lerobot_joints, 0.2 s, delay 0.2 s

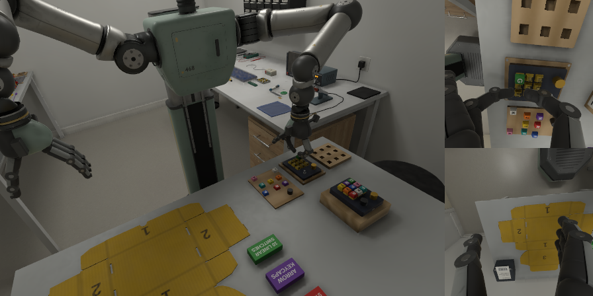R joints -7 126 -1 105 -71 32 22, 420 -524 263, 0 0 -100, 0 100 0, 126, tips 0 -75 145, 23 74 147, 0 74 147, -23 74 147. L joints 99 40 -115 117 -70 -3 -13, 447 187 47, 1 0 -100, 100 2 1, 13, tips 0 16 129, 23 -101 130, 0 -14 131, -23 -102 129. Torso joints 708. Base. Camera 998 -339 603, -76 33 -56, 46 88 -10
{"right_j1.pos": -7.1, "right_j2.pos": 126.3, "right_j3.pos": -0.6, "right_j4.pos": 104.5, "right_j5.pos": -70.8, "right_j6.pos": 32.4, "right_j7.pos": 22.3, "right_grip.pos": 100, "right_thumb_x.pos": 0.0, "right_thumb_y.pos": -75.3, "right_thumb_z.pos": 145.1, "right_index_x.pos": 23.0, "right_index_y.pos": 73.6, "right_index_z.pos": 146.7, "right_middle_x.pos": 0.0, "right_middle_y.pos": 73.6, "right_middle_z.pos": 146.7, "right_ring_x.pos": -23.0, "right_ring_y.pos": 73.6, "right_ring_z.pos": 146.7, "left_j1.pos": 99.4, "left_j2.pos": 40.1, "left_j3.pos": -115.0, "left_j4.pos": 117.5, "left_j5.pos": -69.6, "left_j6.pos": -2.5, "left_j7.pos": -13.2, "left_grip.pos": 10, "left_thumb_x.pos": 0.0, "left_thumb_y.pos": 16.5, "left_thumb_z.pos": 129.2, "left_index_x.pos": 23.0, "left_index_y.pos": -101.4, "left_index_z.pos": 130.0, "left_middle_x.pos": 0.0, "left_middle_y.pos": -14.3, "left_middle_z.pos": 130.8, "left_ring_x.pos": -23.0, "left_ring_y.pos": -102.1, "left_ring_z.pos": 129.5, "t1.pos": 708.3, "forward.pos": 0.0, "left.pos": 0.0, "turn_left.pos": 0.0}

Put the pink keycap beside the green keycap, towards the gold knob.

{"right_j1.pos": -7.2, "right_j2.pos": 126.2, "right_j3.pos": -0.6, "right_j4.pos": 104.6, "right_j5.pos": -70.7, "right_j6.pos": 32.1, "right_j7.pos": 22.4, "right_grip.pos": 100, "right_thumb_x.pos": 0.0, "right_thumb_y.pos": -75.3, "right_thumb_z.pos": 145.1, "right_index_x.pos": 23.0, "right_index_y.pos": 73.6, "right_index_z.pos": 146.8, "right_middle_x.pos": 0.0, "right_middle_y.pos": 73.6, "right_middle_z.pos": 146.8, "right_ring_x.pos": -23.0, "right_ring_y.pos": 73.6, "right_ring_z.pos": 146.8, "left_j1.pos": 97.6, "left_j2.pos": 27.0, "left_j3.pos": -112.1, "left_j4.pos": 114.1, "left_j5.pos": -70.0, "left_j6.pos": -1.6, "left_j7.pos": -1.6, "left_grip.pos": 10, "left_thumb_x.pos": 0.0, "left_thumb_y.pos": 16.2, "left_thumb_z.pos": 129.4, "left_index_x.pos": 23.0, "left_index_y.pos": -101.6, "left_index_z.pos": 129.7, "left_middle_x.pos": 0.0, "left_middle_y.pos": -14.4, "left_middle_z.pos": 130.6, "left_ring_x.pos": -23.0, "left_ring_y.pos": -102.7, "left_ring_z.pos": 129.2, "t1.pos": 710.0, "forward.pos": 0.0, "left.pos": 0.0, "turn_left.pos": 0.0}
